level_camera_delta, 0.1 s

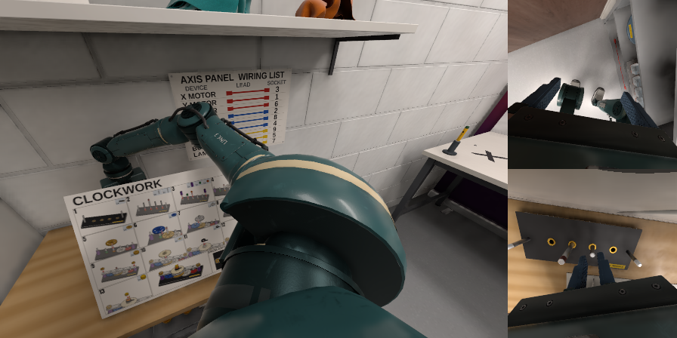R -405 445 437, 0 100 0, 73 0 68, 19. L -284 648 -115, -8 99 8, 18 -7 98, 110. Base. Head -72 34. Camera 1312, 0 57 82, 100 0 0

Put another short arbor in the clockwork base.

R519471509500500500504 L500500500 E501500
